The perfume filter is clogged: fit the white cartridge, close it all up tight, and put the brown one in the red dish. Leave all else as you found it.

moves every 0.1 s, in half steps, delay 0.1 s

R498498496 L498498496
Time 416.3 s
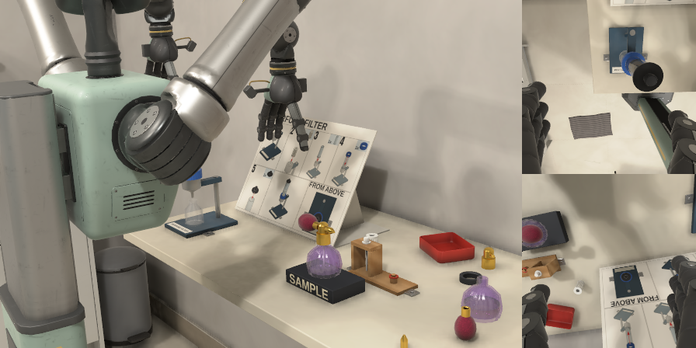C515 R511584647499600500450499587126t500425645i523574647m500574647r477574647e511501571 L436565710500600499550499413126t500576645i523426647m500426647r477426647e368492677

B497502506
B488508521
B478514539
B471518551
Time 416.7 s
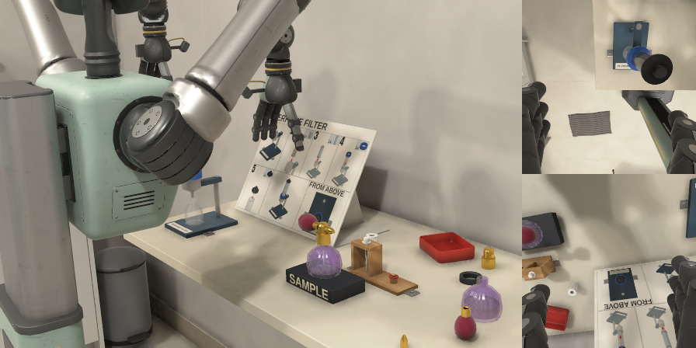C515 R506585651498600500447499585126t500425645i523574647m500574647r477574647e509500574 L428565710499600499554500416126t500576645i523426647m500426647r477426647e363492676

R484494499 B469519554
B473517547
B482512532
B493505514
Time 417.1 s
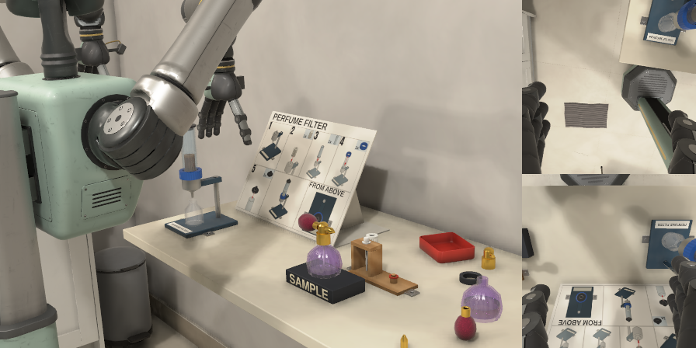C515 R475584664500600500434500576126t500425645i523574647m500574647r477574647e493500588 L388565711501600499566499425126t500576645i523426647m500426647r477426647e333492666

hold
hold
hold
hold
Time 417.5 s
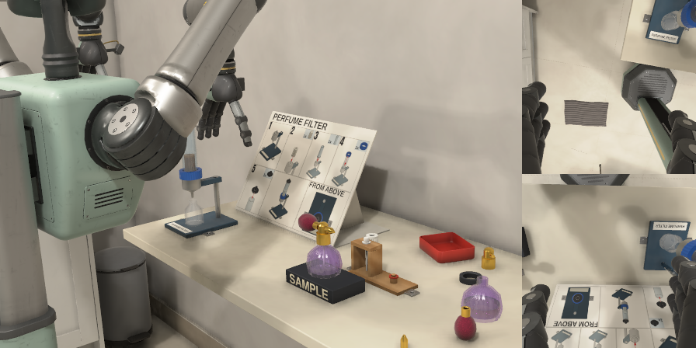C515 R478585664498600500434499575126t500425645i523574647m500574647r477574647e491501590 L391565710499600499566500425126t500576645i523426647m500426647r477426647e329492665

hold
hold
hold
L508498497
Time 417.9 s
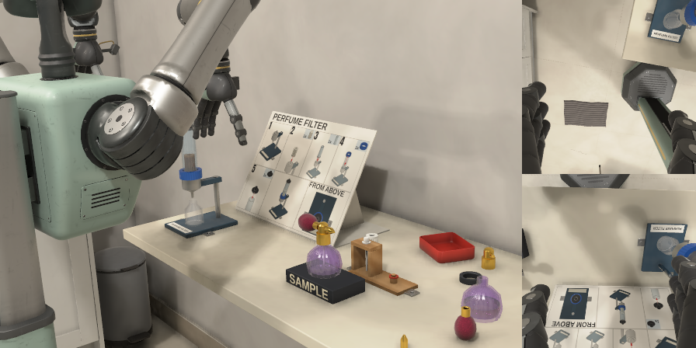C515 R474584664499600500434500575126t500425645i523574647m500574647r477574647e490500590 L388565710500600499566499425126t500576645i523426647m500426647r477426647e328492664

hold
hold
Li500495498r500495498
L496498496i500485492r500485492
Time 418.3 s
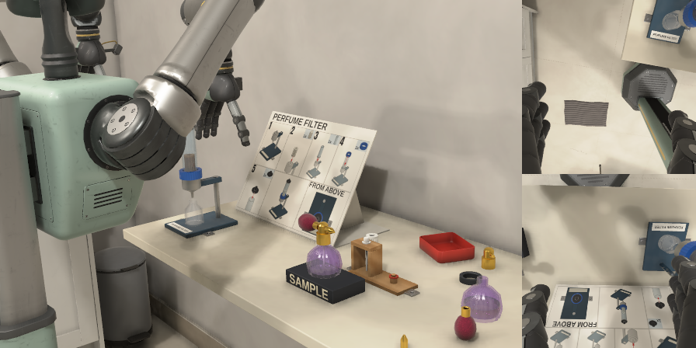C515 R476584664499600500434499575126t500425645i523574647m500574647r477574647e490501590 L389565710500600499566499425126t500576645i523426647m500426647r477426646e329492665

Li500483491r500483491
Li500478486r500478486
Li500484489r500484489
Li500489492r500489492
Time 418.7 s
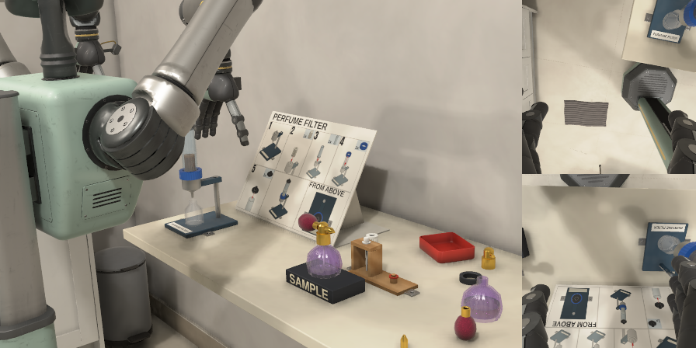C515 R475584664499600500434500575126t500425645i523574647m500574647r477574647e490500590 L389565710500600499566499425126t500576645i523405635m500426647r477405635e329492665

Li500495496r500495496
hold
R498498496t500502500i500498500m500498500r500498500 L501500496500498500500t500498500m500502500
R500498494501498499500t500505500i500495500m500495500r500495500 L507506496496486499500t500494500m500506500e509496503
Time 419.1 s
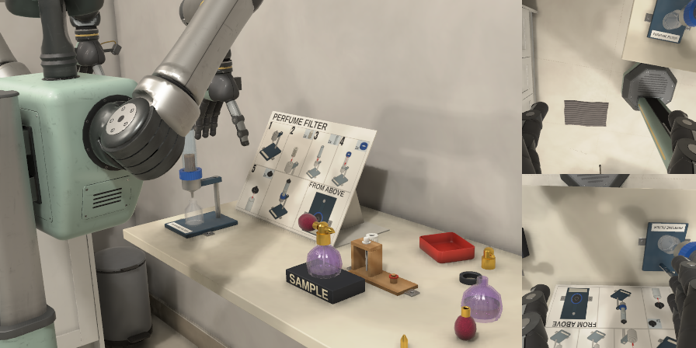C515 R475584664499600500434500575126t500425645i523574647m500574647r477574647e490500590 L388565710500600499567499425126t500576645i523397629m500426647r477397629e329492665

R500498494501496499500t500508500i500492500m500492500r500492500 L514514497490472496500t500491500m500509500e513496507
R498496493504492498500t500510500i500490500m500490500r500490500 L523524499483454492500t500490500m500510500e508510527
R498496490506490497500t500510500i500490500m500490500r500490500 L528534499477438489500t500490500m500510500e503520535
R497496489506486497500t500508500i500489500m500489500r500489500 L531538499474430490500t500492500m500510500
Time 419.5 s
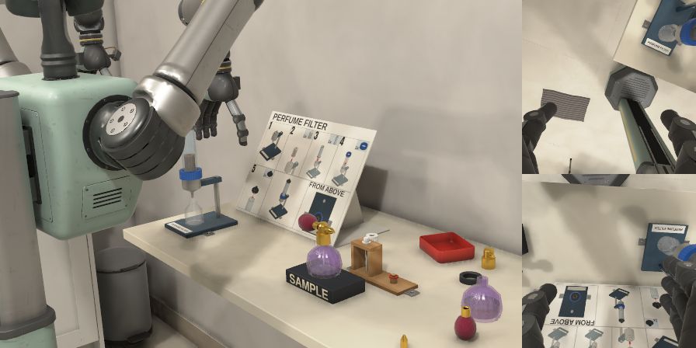C515 R475584663500600502431499572111t500434646i523563647m500563647r477563647e491500589 L393570710505599490583490446111t500566645i523397629m500437647r477397629e330492667

R495494485508482497500t500507499i500489499m500489499r500489499 L532538498474428490500t500493500m500511500e479550549
R497492483510478495500t500506499i500489499m500489499r500489499 L532538498474428490500t500494500m500511500e470554541
R495492482511476494500t500506500i500490500m500490500r500490500 L532538495474428490500t500494499m500511500e462566538
R497492480511476494500t500507499i500489500m500489500r500489500 L532540495474428490500t500493499m500511500e453586541
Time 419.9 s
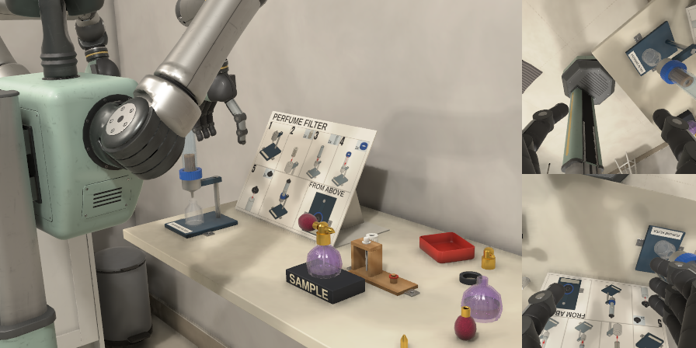C515 R475583661503600508421497561090t500442645i523550646m500550646r477550646e494498584 L400578710521595477598478499090t500558646i523397629m500450647r477397629e326502676

R497492480511474494500t500508499i500489500m500489500r500489500 L532540498474426490500t500492499m500504500
R495492482511474494500t500510500i500488500m500488500r500488500 L532540498474426490500t500492500m500505500
R495492482511474494500t500510500i500489500m500489500r500489500 L531540496474428490500t500491500
R497492480510476495500t500510500i500495500m500495500r500495500 L531538493474430490500t500502500e461594507
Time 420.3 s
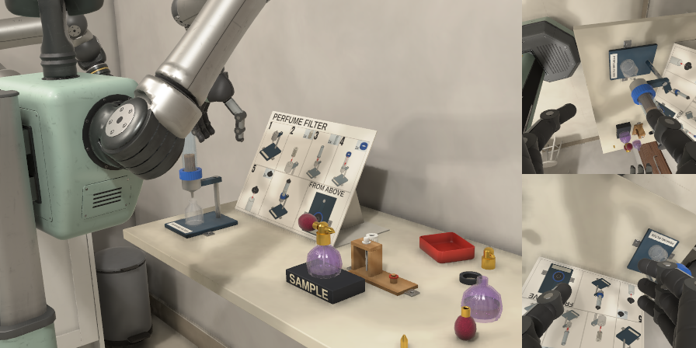C515 R473582658505598517411497545069t500451645i523537646m500537646r477537646e497496577 L408587710541588476581477553075t500550645i523397629m500457647r477397629e316523684

R497492480510476495500t500510500i500495500m500495500r500495500 L534538493474430490500t500496500i500502501m500512499r500502501e467556488
R498492482511476494500t500510500 L534538493474428490500t500501500i500500499m500501500r500500499
R499492480511476494500t500503500i500499500m500499500r500499500 L534542493471432487500t500496500i500499499m500498500r500499499
R498494482510478495500t500505500i500496500m500496500r500496500 L545558496467446474500t500496500
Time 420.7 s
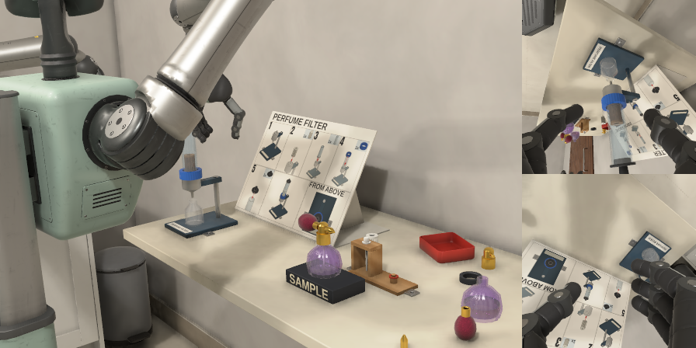C515 R473580655505596526404498528053t500461645i523532647m500532647r477532647e500495570 L416596709558580485541487590067t500548645i523399630m500463647r477399630e308537682

R497496486508482497500t500501500i500499500m500499500r500499500 L554572498463468460500t500495500
R497496492506484497500t500505500 L554576504467500450500i500501501m500506499r500501501
R498496493506488497500i500499500m500499500r500499500 L547570506478526444500t500491499i500506505m500517497r500506505
R500498494504492498500t500510498i500495499m500495499r500495499 L531554505490530455500t500499500i500501500m500499500r500501500
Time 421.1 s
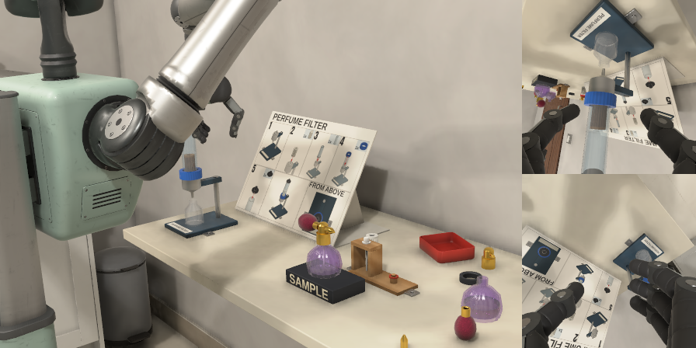C515 R472579653504595532401500514048t500464645i523530647m500530647r477530647e503495565 L428610709580555475528503596063t500543645i523397629m500463646r477397629e307543683

R500498492503494500500t500502500i500501500m500501500r500501500 L518534501495522470500i500499499m500493501r500499499
L510514495498512484500
hold
hold
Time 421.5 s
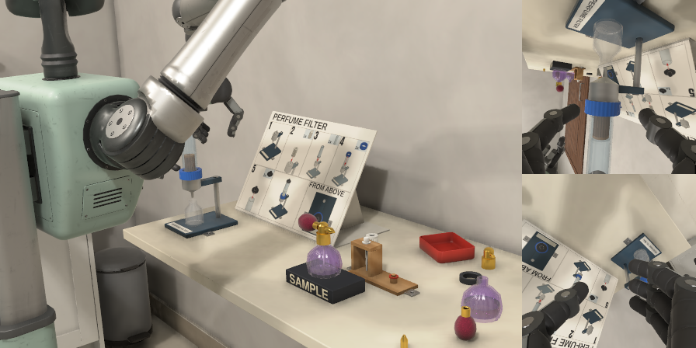C515 R472579652503594534401500511044t500468645i523530646m500530646r477530646e505495562 L432616709585537462541500591065t500542645i523397629m500460647r477397629e312553691

hold
L499500499500500500500
hold
L500498497
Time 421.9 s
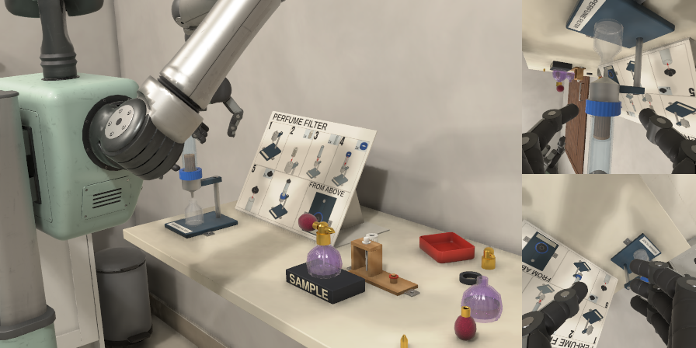C515 R472579652503594534401500511046t500467645i523531646m500531646r477531646e505495563 L432617709585537462541500591066t500542645i523397629m500459647r477397629e313553691

R500498494
hold
hold
hold
L511496494500508500500
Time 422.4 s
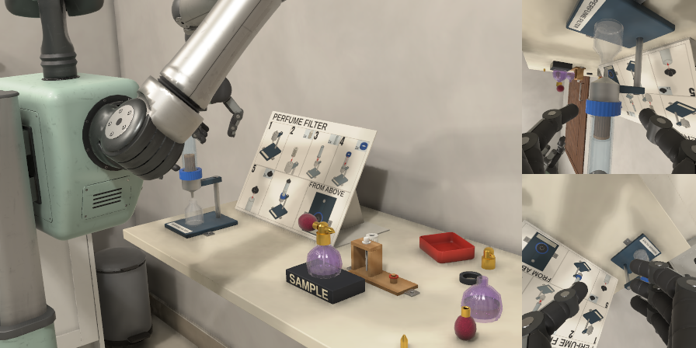C515 R472579652503594534401500511046t500467645i523531646m500531646r477531646e505495562 L432616709585537462541500591066t500542645i523397629m500459647r477397629e313553691

L527498489500518500500
L543498483500526500500
L553498478500530500500t500498500m500502500
L553498473501522501500t500495500m500505500
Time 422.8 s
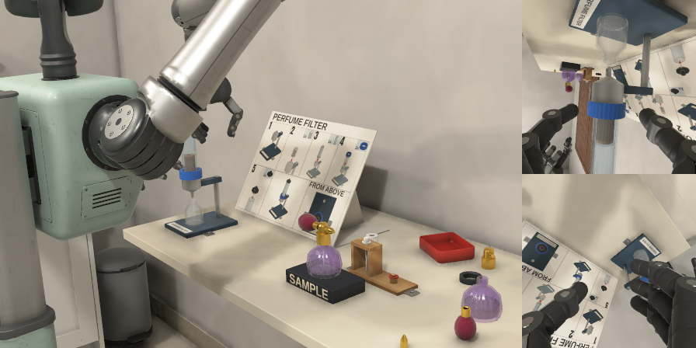C515 R472579652504594534401500511046t500467645i523531646m500531646r477531646e505495562 L437616707580537452551500586066t500542645i523397629m500459647r477397629e318559695

L544498470501512501500t500492500m500509500
L532496472t500489500m500511500
L523496478t500497499i500501501m500505499r500501501
L512496487t500491498i500504504m500515497r500504504
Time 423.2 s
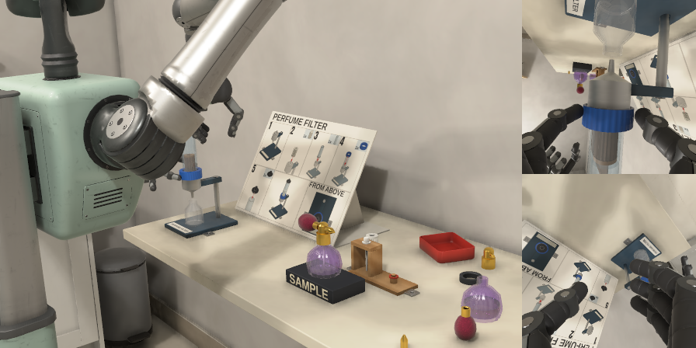C515 R472579652503594534401500511046t500467645i523531646m500531646r477531646e505495562 L446616701573538444561500579054t500536645i523397629m500465647r477397629e326566701

L510498490500498500500t500482496i500506505m500528492r500506505
L505498491500484500500t500477494i500506505m500534489r500506505
L502498489501468499500i500506505r500506505
L504496487501460499500i500506505r500506505
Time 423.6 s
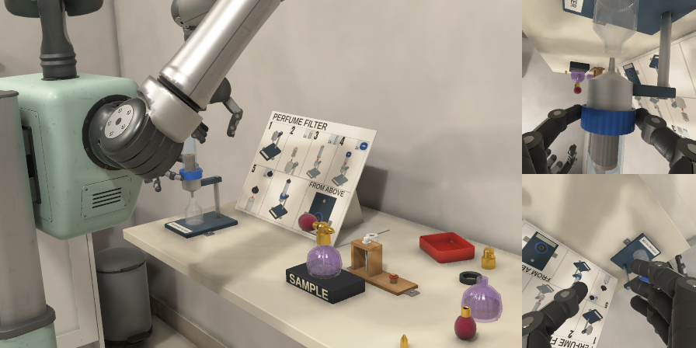C515 R472579652503594534401500511046t500467645i523531646m500531646r477531646e505495562 L447617701576538447557501582052t500535644i523402633m500466646r477403633e325565700

L504496487499460499500i500507505r500507505
L505496489499458499500m500534489
L508496491500464497500t500484496i500502502m500526493r500502502
L527496506500488497500t500495499i500498498m500510499r500498498
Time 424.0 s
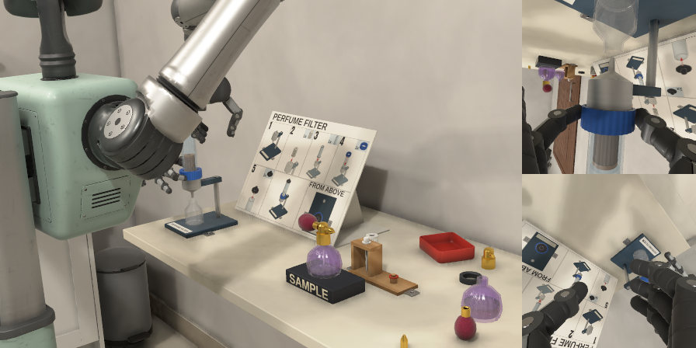C515 R472579652504594534401500511046t500467645i523531646m500531646r477531646e505495562 L447617700588538472531500595051t500535644i523410639m500466646r477410639e316557694

L547496520501514499500t500501500i500497498m500500501r500497498
L560496521501526499500m500502500
L548498507500526500500t500504501i500496497m500505500r500496497
L509498459500518500500m500506499
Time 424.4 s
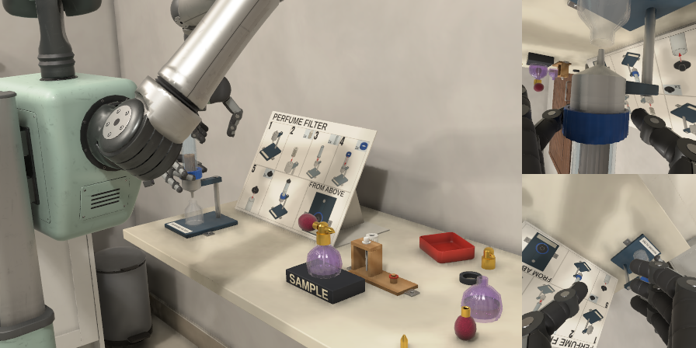C515 R472579651504594534401500511046t500467645i523531646m500531646r477531646e505495562 L454616701587538468534500594058t500534644i523409639m500458647r477409639e322564698

L473496426t500503500
L456496456i500495497r500495497
L455494510t500501500i500493494r500493494
L448496520i500494496m500499500r500494496
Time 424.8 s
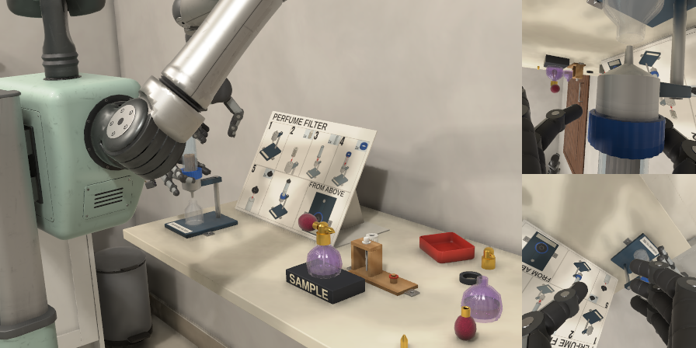C515 R472579652503594534401500511046t500467645i523531646m500531646r477531646e505495563 L453616694585538462541500591064t500545645i523408638m500464646r477408638e321562697

L442496515t500491500i500495496r500495496
L439498495t500489499
L446498488t500487499i500499499r500499499
L494498530t500486499
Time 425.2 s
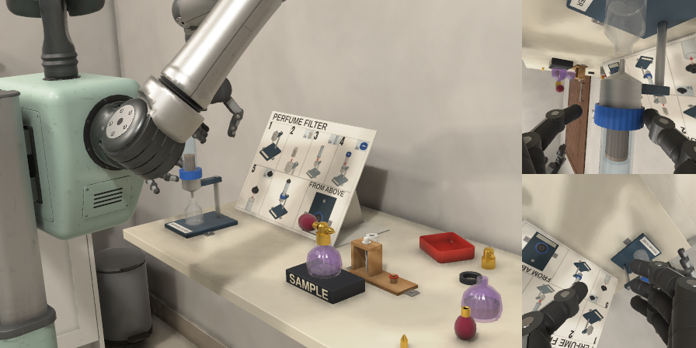C515 R472579652503594534401500511046t500467645i523531646m500531646r477531646e505495562 L441616698585538462541500591065t500545645i523401632m500463646r477401633e315554693

L541496574t500489499
L551498551t500498500i500498499r500498499
L537500496t500504501i500497498r500497498
L536496471m500508501
